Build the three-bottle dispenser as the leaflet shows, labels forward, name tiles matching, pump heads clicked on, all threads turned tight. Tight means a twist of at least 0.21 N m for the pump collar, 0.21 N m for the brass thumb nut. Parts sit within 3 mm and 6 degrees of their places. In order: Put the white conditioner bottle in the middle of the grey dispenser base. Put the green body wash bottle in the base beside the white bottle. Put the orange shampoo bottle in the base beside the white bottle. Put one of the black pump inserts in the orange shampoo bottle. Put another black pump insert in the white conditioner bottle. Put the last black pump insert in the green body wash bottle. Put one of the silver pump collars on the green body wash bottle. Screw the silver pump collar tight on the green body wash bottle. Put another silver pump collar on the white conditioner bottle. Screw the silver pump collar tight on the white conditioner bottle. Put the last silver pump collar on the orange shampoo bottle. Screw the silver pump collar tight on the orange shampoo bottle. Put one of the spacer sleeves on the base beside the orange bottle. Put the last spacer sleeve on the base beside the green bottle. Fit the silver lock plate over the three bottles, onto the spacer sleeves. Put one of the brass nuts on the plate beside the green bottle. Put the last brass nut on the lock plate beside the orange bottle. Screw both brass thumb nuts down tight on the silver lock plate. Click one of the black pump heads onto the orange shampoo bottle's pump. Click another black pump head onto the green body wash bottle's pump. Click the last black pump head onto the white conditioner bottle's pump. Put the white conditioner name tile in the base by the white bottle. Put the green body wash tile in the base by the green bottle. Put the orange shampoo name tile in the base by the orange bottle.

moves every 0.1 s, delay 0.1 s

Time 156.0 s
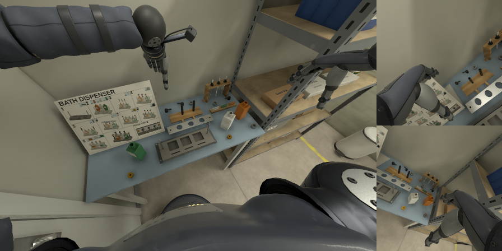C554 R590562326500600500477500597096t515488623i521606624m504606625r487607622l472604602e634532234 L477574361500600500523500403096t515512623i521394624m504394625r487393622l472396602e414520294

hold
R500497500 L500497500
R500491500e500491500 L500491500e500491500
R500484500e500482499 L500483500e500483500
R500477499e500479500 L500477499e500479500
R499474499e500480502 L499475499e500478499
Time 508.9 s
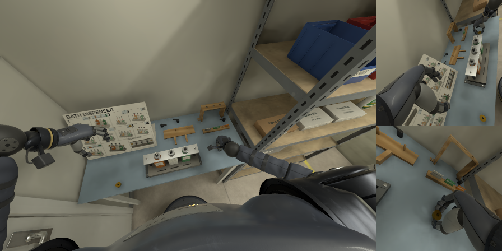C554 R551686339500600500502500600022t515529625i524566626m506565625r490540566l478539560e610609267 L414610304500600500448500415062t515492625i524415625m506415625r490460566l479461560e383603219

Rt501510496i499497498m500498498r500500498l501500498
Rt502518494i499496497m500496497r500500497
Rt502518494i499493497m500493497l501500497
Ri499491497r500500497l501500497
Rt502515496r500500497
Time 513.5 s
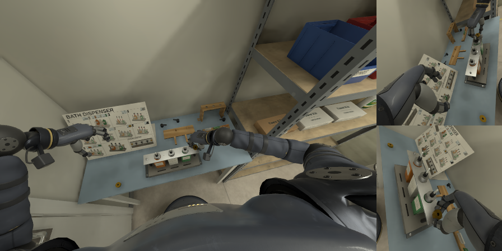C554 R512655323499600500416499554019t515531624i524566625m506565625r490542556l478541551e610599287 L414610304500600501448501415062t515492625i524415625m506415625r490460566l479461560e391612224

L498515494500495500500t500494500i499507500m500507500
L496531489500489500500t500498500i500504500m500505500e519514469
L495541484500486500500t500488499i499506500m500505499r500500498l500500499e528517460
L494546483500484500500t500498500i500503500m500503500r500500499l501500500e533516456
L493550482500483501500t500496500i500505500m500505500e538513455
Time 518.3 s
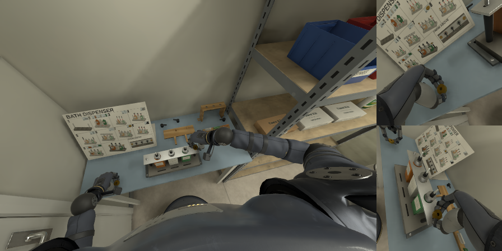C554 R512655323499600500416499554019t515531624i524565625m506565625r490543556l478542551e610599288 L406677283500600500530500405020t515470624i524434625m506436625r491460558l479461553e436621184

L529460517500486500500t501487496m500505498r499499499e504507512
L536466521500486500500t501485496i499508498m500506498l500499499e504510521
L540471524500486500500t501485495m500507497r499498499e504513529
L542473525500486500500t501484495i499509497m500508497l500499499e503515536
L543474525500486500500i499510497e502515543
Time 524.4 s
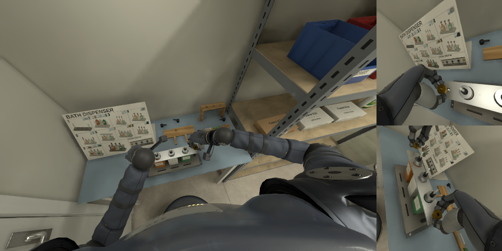C554 R512655323499600500416499554019t515531624i524565625m506565625r490543556l478542551e610599287 L447649307500600499576499435020t515470624i524435625m506437625r490457556l478458551e432631223

Lt501487497i499508498m500505499
Lt501490498i499507498m500504499
Rt501514496i498489497m500494498 L500500499
Lt501490497
L499501498501500499500t501489497
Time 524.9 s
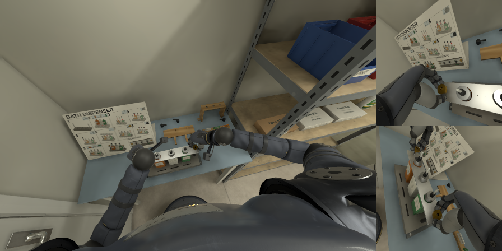C554 R512655323499600500416499554019t515531624i524565625m506565625r490543556l478542551e610599288 L447651308500600500574500433020t515471624i524435625m506437625r490457556l478458551e431631223

hold
L499502499
L500503500
L500504499
L500504499
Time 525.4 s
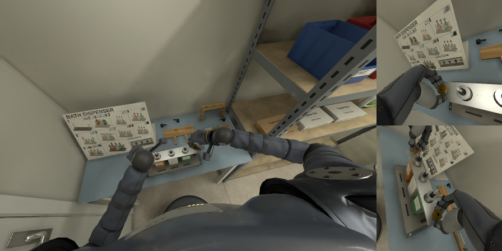C554 R512655323499600500416499554019t515531624i524565625m506565625r490543556l478542551e610599288 L447652308501600501574500433020t515471624i524435625m506437625r490457556l478458551e431631222

L500505499
L501504500
hold
hold
Lt502488497i498508498m500505498
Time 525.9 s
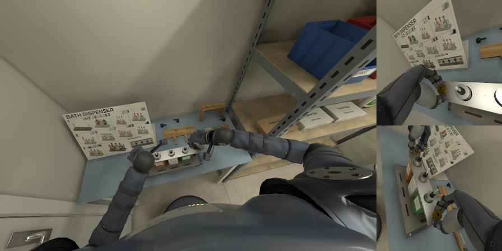C554 R512655323499600500416499554019t515531624i524565625m506565625r490543556l478542551e610599288 L447654308501600501574500433019t515470624i524435625m506437625r490457556l478458551e431631221

Lt502486496
R500500499500503500500 L501500500500504500500t502489497i499507498
R499500499500518499500t502512496i498491497 L501501501500520500500t501497499i500503499m500502499
R498500499500536499500t503511497m500495498 L501501502500538501500t500499500i501501500m500501500e452487492
R497500499500544499500i498492497 L501501502500546500500t500499500
R498500500500545499500i499492498m500495499 L500501501500547500500m500501500
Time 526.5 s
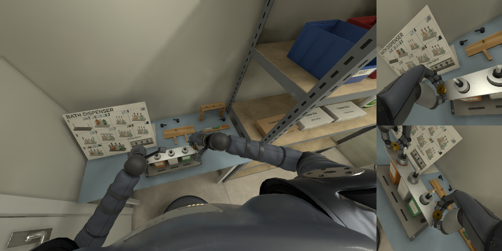C554 R511655323500600500440500580019t514530624i523565625m506565625r490543556l478542551e605606283 L447655308500600500543500410021t514471624i524434625m506436625r490457556l478458551e420628219

R499500500500545500500t504512497 L500500500500547500500
R499500500500546500500e453532482 L501500500500547499500e442462509
R499500500500546500500 L500500500500547499500
R498500500500542499500t503509498i499494499m500497499 L500500500500543499500t501501500i500496500m500497500
R499500500500526499500t501503499i500498499m500499499 L500500500500526498500t501504499i500493499m501493499r500502504l500501503
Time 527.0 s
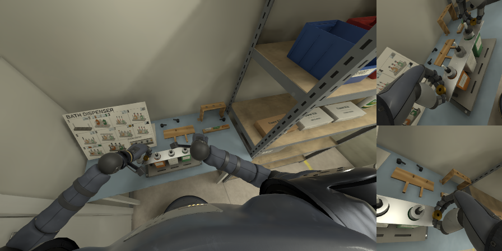C554 R511655323499600500521500598020t514530624i524565625m506564625r490543556l478542551e583624272 L447655309499600500456500410022t515472625i524435626m506436626r490457556l478458551e390610223

Rt500499500i500501500m500501500 Lt500505499i499493500m501492499
Rt500498500i500503500m500502500 Li500498500m501496499r500502507l501502506
R500500499500496500500t501497500i500504500m500503500 L501500500500495500500t500502500m500499500r500500504l500501504
R499500500500479500500t501496500i500504500m500504500e525491508 L500500500500477500500r500500504l500500503
R499500500500462500500 L500500500500457500500l500500502
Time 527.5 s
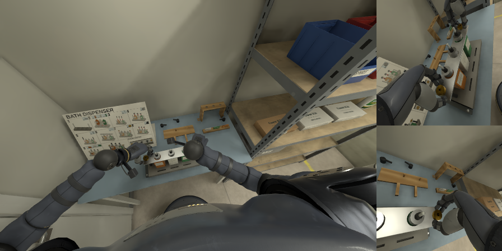C554 R511655323500600500529500596026t514527624i524568625m506568625r490543556l478542551e575627270 L447655309500600500450500414033t515477624i524430625m506429625r490459562l478460556e385605225

R501500500500455500500t500497500i499500500 L501500499500448500500r500500502
R502500499500454500500r500500503l500500503e550467519 L501499500500446501500
R502499500500453501500t500499500i500500501r500497506l501498505 L500499500500446501500r500501502l501500501
R501500500499453501500t501505500i500497500m500496500r500497509l501497508 L500500501499446501500t500497500i500504500m500503500l501501502
R500500501499454501500i501496500r500498507 L499500500499446501500t500496500i500505500m500504500
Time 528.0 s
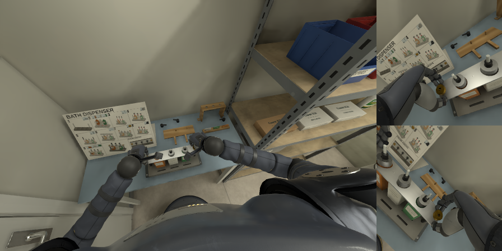C554 R511655323501600500447500585031t514524624i523570626m506570625r490541560l478541555e599613280 L447655309501600501542500409033t515477624i524430625m506429625r490459565l479460558e412625218

R500499501500457501500i500495500m500495500 L500500500500449501500m500504500e562515520
R501498501500473501500i500499500m500499500 L501500499500468501500t500497500i500503500m500504500
R500499501500493501500t500507498i499497499m500498499r500500499l500501499 L500499500499492501500t500497500m500504500
R499500500500517501500t500512497i499495498m500496498r500500497l501500497 L499500499499520501500i499500500m500499500
R498499499500537500500t500513496i499494498m500495498 L499500499500542500500i499502500m500501500l500500499
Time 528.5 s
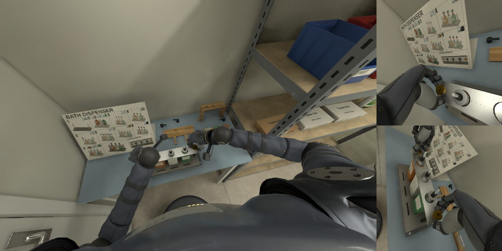C554 R511655323501600500415500553022t516528624i523565625m506565625r490540565l478539559e608599288 L447655308500600500582500443023t515472624i524435625m506434625r490460566l479461560e436632224

R497499499500546500500t501513496i499494498m500494498r500500497l501501497 L499500498501552500500t501494499i499504499m500503499r500500498l500499498e433481483
R498499500500548500500t503512497r500500497l501501497 L499499499501554500500t501488497i499507498m500506498r500500497l501500497
R498499501501548500500 L499500500500554499500l501500497
R499499501501548500500r500500497l500500498e452534481 L500500501500554499500t500487497i499510498m500506498r500500497l501500497
R500499501500548500500t503512497i500495499r500501497l500500498 L501499500500555499500i499509498r500500497
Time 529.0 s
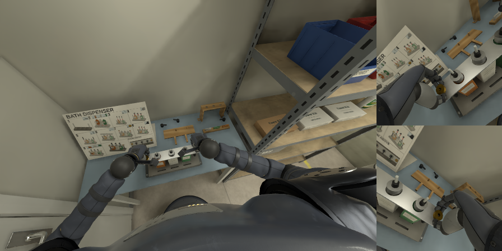C554 R511655323500600500485500599019t515530624i523564624m506566625r490540561l479540555e594618276 L447655308499600500498500400021t516471624i523435625m506436625r491460563l479461557e404621218

R500499501500545499500t502509498i500496500m500495499r500500498 L500499500500551499500t500490497i499507498m500504499r500500498
R500499500500528499500t500503500i500499500m500498500r500500501l501500500 L500499500500530498500t501497499i500502499m500501499r500500501l500500501
Rt499499500i499501500m500501500l500500501 Lt501501500i500499500m500499500
Rt500498500i499503500m500502500 L501499500t500502500i500497500m500497500
R501500499500496499500t500497499i500504499m500503499r500500501l500500501 L501499500500496500500t500503500i500496500m500496500r500500501
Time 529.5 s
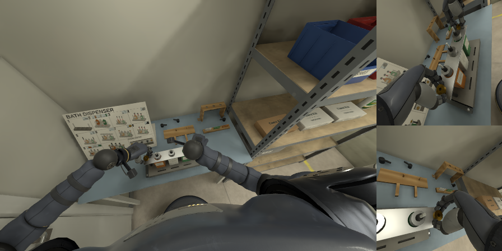C554 R511655323500600500535500594022t515529624i523565625m507567625r490540560l479540554e575627270 L447655308500600500444500417023t516472624i524435626m506435625r491460562l479461556e385605225

R500500500500480499500e525490508 L501500500500478500500
R500500500500462500500t500498500 L500500500500458500500t500502500i500498500
R502500500500455501500t500498500m500501500r500500501l501500501 L501500500500448500500i500498500m500498500r500500501l500500501
R502500499500454501500t500498501i500501501r500500502l500500502e550468519 L502499500500446501500r499500502l500500502
R501499499500453501500l500499502 L501499500500446501500t500501500m500499501
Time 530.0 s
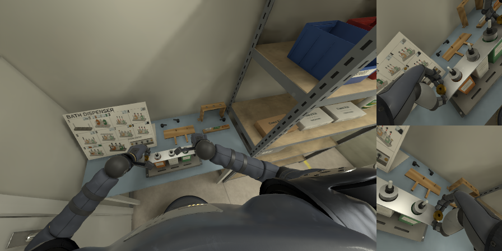C554 R511655323501600500480500598028t515526624i524568624m507569625r490540561l479540555e590620275 L447655309501600500503500400030t515475624i524430626m506431625r491460563l479461557e398617219

R500499500499453501500t500503501m500497501r500500505l500499504 L500500500500446501500t500496500i500505500m500503501r499500502l500500502
R500499501499453501500t500505500i500497501m500496501 L499500500500446501500m500504500
R500499501500457501500 L500500500499450501500i500506500m500505500r500500501e562515521
R501499501500473501500t500501500i500496500m500496500 L501500500499468501500i500502499m500502499
R500499501500493501500t500504499i500500499m500498499 L501500500500492501500t500493498i499504499m500503499r500500498l500500499
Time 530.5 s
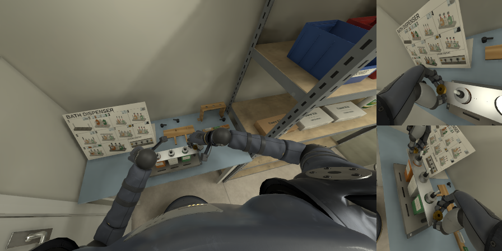C554 R511655323501600500414501552024t515528625i524566626m507567626r490540566l479539559e608601288 L447655308501600500583499445023t515472624i524434626m506434625r490460566l479461559e433631223

R499499499500518501500t501509498i500498499m500496498r500500498l500501498 L499500499500520501500t501488497i499506498m500505498r500500497l501500497
R498499498500537500500t501515495i499496498m499494497r500500497l501500497 L499499499500543500500t501487496m500506498e448490484
R497499498500545500500t502514496i499494499 L499499499500552500500t501487496i499507498m500506498r500500497
R497499500500548500500i499493499m500493498r500500497l501501497 L499500500500554500500r500500497l501500498
R498499500501548500500t504512497r500500497l501500498e458537478 L500499501501554499500t500488497l500500498e429465498
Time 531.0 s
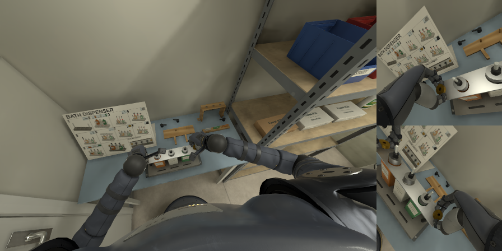C554 R511655323501600499451501587020t513531624i523566625m506565625r490540563l479539557e603609282 L447655308499600500538500408020t516470624i524435625m506435625r490460562l479461556e418628219

R498499500501548500500i499494498l500500498 L500499500501554499500r500500497l500500498
R498499501500548500500r500500497l500500498 L500499500500555499500l500500498
R498499500500545500500e447523488 L500499501500551499500r500499497l500499498
R498499500500528499500t505513497i499495499m499494498r500501497l500501498 L499499501500531498500
hold
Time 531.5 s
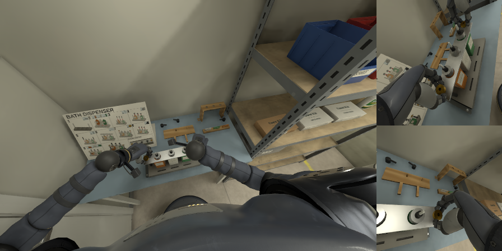C554 R511655323500600500532500595020t513530624i523565625m507565625r491540559l479540553e578626271 L447655308499600500446500416020t516471624i524435625m506436625r490460558l478460553e386607225

Lr500499498l500499498
R499499500501500500500r499501498l500501499
R499499500t503510497i500495498m500496498
Rt503507498i500496499m500497499l500501499 Lt499487496r500498499l500499500
Rt503508498r500501499l500501499
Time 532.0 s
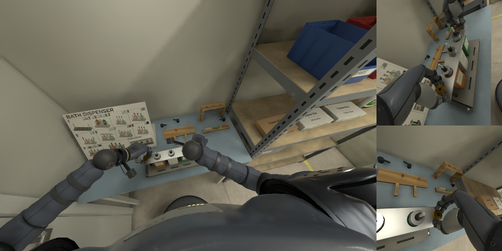C554 R511655323500600500536500593020t514530624i524566625m506565625r490541557l478541552e575627271 L447655308500600500443500418020t516471624i524435625m506436625r490459556l478459551e384604226

Rt503511497i499495499m500495498r500502499
Rt503513496i499494498 L501499500
Rt503514496i499493498m500493497 L502499500
hold
Ri499493498
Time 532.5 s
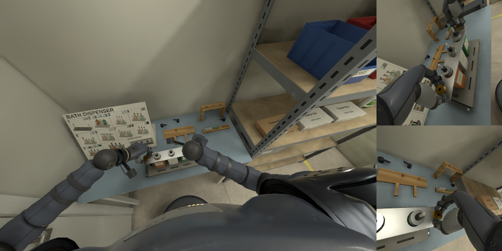C554 R511655323500600500536500593019t514530624i524566625m506565625r490543556l478542551e575627271 L447655308500600500444500417020t515471624i524436625m506436625r490457556l478458551e384604226

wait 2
Rt502507498i499496499m500497499 Lt501493498i500503499m500503499
Rt500501500i501500500m500499500 Lt501500500i500499500m500501500
R499499500500499500500t500498500i500502500m500502500 Lt500501500i500498500m500498500
R499499500500495500500t500497500i500503500m500503500 L501499500500496500500t500502500i500497500m500497500
R500500500500480500500t501497500i500504500m500504500 L501500500500477500500t500503500i500496500m500496500
R501500500500463500500t500497500i500502500 L501501499500457500500
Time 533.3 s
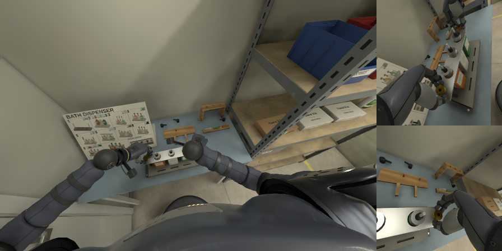C554 R511655323501600500532500595024t514528624i524567625m506567625r490543556l478542551e576627271 L447655308501600500446500416025t514474624i524434625m506434625r490457556l478458551e384605226

R502500499500455500500t500497500r500499501l500500501 L501500499500448501500m500498500
R502500499499453501500t500497500m500501500r500498504l501498503e550467520 L500499500500446501500i500499500r500501502l500501501
R502500500499453501500t501498500l501497504 L499500500500446501500i500499500m500499500r500502506l501502505
R501500501499454501500t501504500i500497500m501496500r500498509l501497508 L499501501499446501500t500496500i500503500m500504500r500503510l501503508
R500500500499454501500i500496500m501495500 L499500500499446501500t500495500i500504500
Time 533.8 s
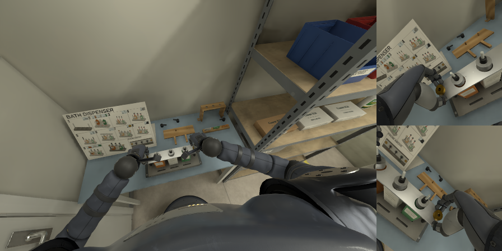C554 R510655323501600500454500589030t514524624i524570625m506570625r490541559l479540553e599613280 L447655309501600501533500406030t515476624i524431625m506431625r490458558l478459553e411625219

R501499500500457501500m500495500 L500500499499450501500m500504500
R501499501500473501500t500499500i500501500m500499500 L500500499499468501500t501500500i500499500m500501500
R501499501500493501500t500505499i500499500m500498499l500501499 L500500499499492501500t501496499i499501500m500502499r500499499e507501506
R499500500500517500500t500511497i499496499m500495498r500500497l500500497 L499501499500520501500t501491498i499504499m500505498r500500497l501499498
R498500499500537500500t500510498i499496499m500496498l501500497 L498500499500543501500t501489497i499505499m500507498
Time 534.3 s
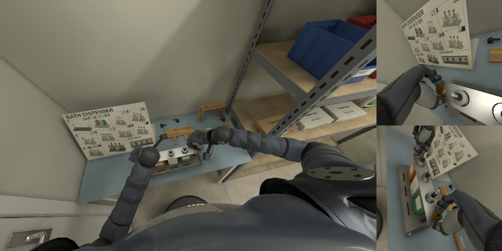C554 R511655323500600500413500550024t515527624i524567625m506565625r490540566l479539560e608599288 L447655308501600500585499447024t515472624i524433625m506432626r490460566l479461559e436632224

R497499498500546500500t501507499i500498500r500500497l501501497e476536476 L499500499500552500500t500494499i500502500m500504499r500500497l501500497e433481484
R498499499500548500500t503508498r500500497l501501497 L499500499500554500500t500494498i500502499r500500497l500500497
R498500501501548500500t503508498i500497499m500494498r500500497 L499500500500554499500t499493498i500503499m500505498r500500497
R500500501501548500500t503509497m499492497r500500497l500500498 L500500501500554499500t499491497i499504499r500500497l500500498
R500500501500548499500t502511497i499497499r500500497l500500498e446531484 L501500500501554499500t499489497i499504499m500506498r500500497l500499498
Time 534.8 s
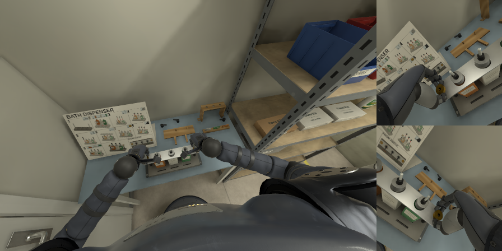C554 R511655323500600500475500597020t515530624i524564625m507566625r490540561l479540555e595617277 L447655308500600500508500400021t516470624i524434625m506434625r491460561l479461555e404621219

R500500501500545499500t501508498i499498500m500494498 L500499501501550499500t500492498i500503500m500504499
R500500500500528499500t499502500i500499500m500498500r500500501l501500500 L499499501500530499500t500497500i500501500m500501500r500500501l500500501
Rt499499500i500501500m501501500l500500501 L500499501500510499500t501501500i500498500m500499500
Rt500497500i500502500m500502500 Lt500502500i500497500m500497500
R501500499500496500500t500496500i500504500m500503500l500500501 L501500500500496499500t500503500i500496500m500497500
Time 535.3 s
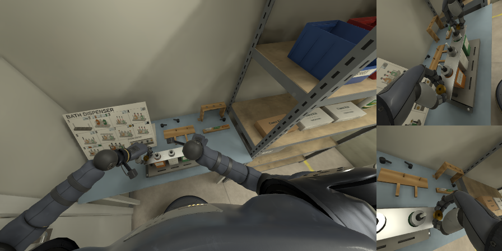C554 R511655323500600500535500594021t515529624i524564625m506567626r490540560l479540554e575627270 L447655308500600500444500417022t516471624i524435625m506434625r491460560l479460555e385605225

R500500500500480500500e524491508 L500500501500477499500i500498500
R500500500500463500500 L500500501500457500500
R502499500500455500500t500498500r500500502l500500502 L501500500500448500500m500499500r500500501l500500501
R502499499500453500500i500501500l500499502e550467519 L502499500500446501500t499501500r500500502
R501499500500453501500t500498501m500501500r500500502l500499504 L501499500500446501500i500499500l500500502
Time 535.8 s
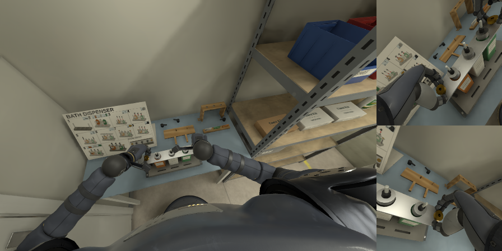C554 R511655323501600500489500599028t514526624i524568625m506570626r490540561l479540555e590620275 L448655308501600500493500400028t516474624i524432625m506431625r491460561l479460555e398617219

R501500500499453501500t501503501i500498501m500495500r500500504l500499504 L500500500500446501500t499497500i500503500m500504500r499500505l500500504
R500500501499454501500i500497501m500494500 L499501500499446501500t499496500m500505500e568523516
R500499501500457501500t501505500i500496501 L500500500499449501500m500505500
R500499501500473501500t500503499i500499499m500499499 L500499500499468501500t499500500i500499500m500500499
R500499500500493501500t500508498i500498499m500497498r500501499l501501498 L501499499499492501500t501495499i500501500m500502499r500499499l501500499
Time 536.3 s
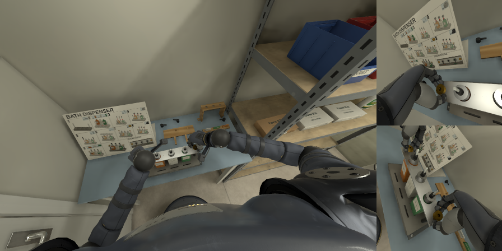C554 R511655323501600500417501556024t515527625i524566626m506566626r490540566l478539560e608601288 L447655308501600501580500440023t515472624i524434625m506433626r490460566l478461559e433631223

R499499499500517501500t500511496i499497498m500496497r500500497 L499500499500520501500t501490497i499504499m500505498r500500497l501500497
R498499498500537501500t500506498i500498499m500498499l501501497 L498500499501543500500t501488497i499506499m500507498e447489483
R497499499500546500500t501507498i499497499m500497499r500500497l501500497 L499499499500552500500t500491497i499504499r500500497
R497499500500548500500t503507499i500496499m500496499r500500497e466538477 L498500499500554500500t499490497r500500497l501500498e430473490
R498499500501548500500t503509498m500494498r500500497l500500498 L499500500500555499500l501499498
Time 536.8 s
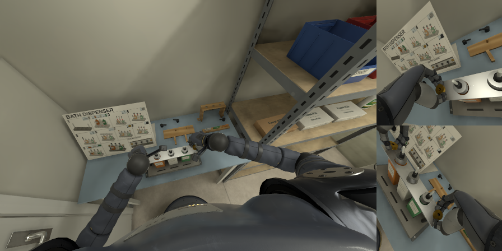C554 R511655323500600500443500582021t513530623i524566625m506566625r491540563l479540557e602609282 L447655309500600500548500412020t517469624i523435625m506434625r490460563l479460557e418628220

R498499500501548499500t504511497i499495499r500500497l500500498 L499499500500554499500t498489497i500505499m500507498r500500497l501500498
R498499500500548499500r500500497l500500498e446530484 L499499500501554499500r500499497l500500498
R498499500500544500500t504512497i499494499m499493498l500501498 L499499501501550499500
R499499500500528500500r499501498l500501498 L499499502500531498500t498488497r500499497l500500498
Rl500501498 L499499502
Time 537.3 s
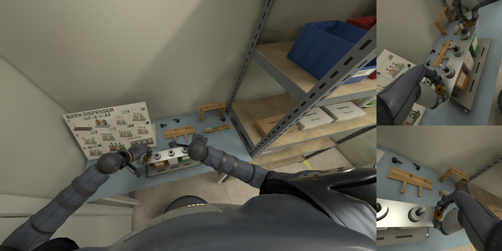C554 R511656323500600500527500596020t514530624i523565625m506565625r491540559l479540553e578626272 L447656308499600500451500413019t516469624i524437625m506434625r490460559l479460554e386607224

L500499501501502499500
Rr500501499l500501499 Li499503499r500499499l500499499
Rt502507499i499495499m500496499l500501499 L500499501
Rr500501499
Rt502508498r500501499 Lt498488497i500502500r500499499l500499499
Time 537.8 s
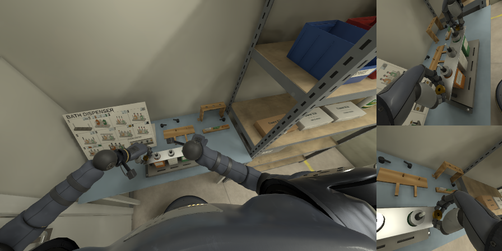C554 R511655323500600500535500594020t515530624i524566625m506565625r490541557l478541551e575627271 L447655308501600500443501418019t516470624i523437625m506435625r490459557l478459552e383604226

Rt501504499i500497499m500498499 Lt499494499i500501500m500503499
Rt500500499i501500500m500500499r500500501 Lt500500499i500501500m500501500r500501500l500501500
Rt500499500i500502500m500501500r500499501 L500500501500499500500t500501500i500499500m500498500r500501501l500501501
R499500500500499500500t500497500i500503500m500503500 Lt500502500i500497500m500497500
R499500500500488500500t500496500i499504500m500504500 L500500500499487500500t500503500i500495500m500496500
R500500500500470500500 L501500500499466500500
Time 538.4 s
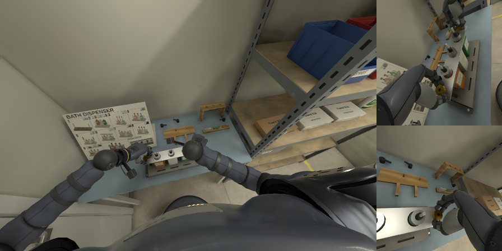C554 R510655323500600500532500595025t515528624i524568625m505568625r490541557l478542551e575627271 L447655308500600500446500416024t516472624i523435625m507432625r490459557l478459552e384605226

R502500500500458500500i500501500e549477516 L501500500500452500500t500503500i500498500m500498500
R503499499500454500500r500500502l500499503 L502499500500447501500t499502500i500499500r500500503l500500503
R502499500500454500500t500499500r500499504 L501499500500446501500t499502500i500498500r500501504l501501503
R501500500500454501500m501501500l501498506 L500500500500446501500r499499505
R500500501499453501500t500504500i500495500m501496500r500500507l501498507 L499501500499446501500t499495500i500504500m500506500r500500507l501501505e569527511
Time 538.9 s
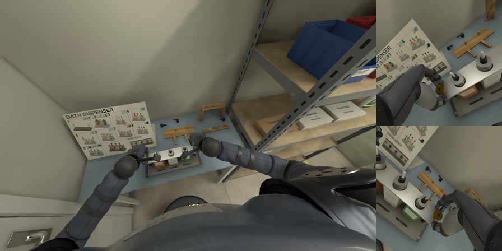C554 R510655323501600500455500589030t515525624i524570625m505570625r490540560l478541554e597615279 L447655309501600500533500406031t515476624i523431625m507430626r490460560l478460555e407623219

R500500500499453501500r500500506 L499500500499446501500t500495500i500504500r500500505
R501499501500464501500i500495500m500495500 L501500500500458501500
R502499502500483501500t500499500i500499500m499500500 L502500499500480501500t500499500i500499500m500501499
R500500501500506501500t500504499i499498499m500499499r500500499l500500499 L500500499499507501500t500495498i500502499m500504498r500500499
R498500499500529500500t501510497i499496498m500496498r500500497l500500497e491520485 L499500499499533501500t501490497i499505499m499507497r500500497l500500497e459493488
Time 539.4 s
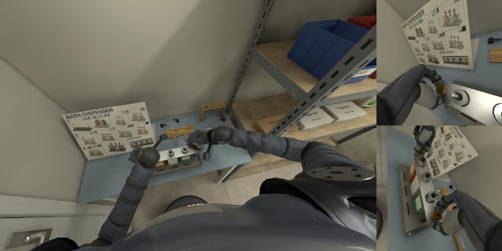C554 R511655323500600500413500550024t515526624i524565626m506566625r490540566l479539560e608599289 L447655308501600501584500446024t515471624i524433625m507432626r490460566l479461559e436632224

R498500498500543500500t501514497i499494498m500494498l501500497 L499500499500549500500t501488497i499506499m499508498l501500497
R498499500500547500500t502512497r500500497 L499500499500553500500r500500497
R499499501500548500500i499495499m500494498r500500497l501501497 L499499499500554500500t499489497i500505499m500507498r500500497l501499498e429469493
R499500501501548500500i499494499m500493498 L500500500500555499500t498489497l500500498
R499500501501548499500t502511498r500500497 L500500500500554499500m500508497r500500497l500500498
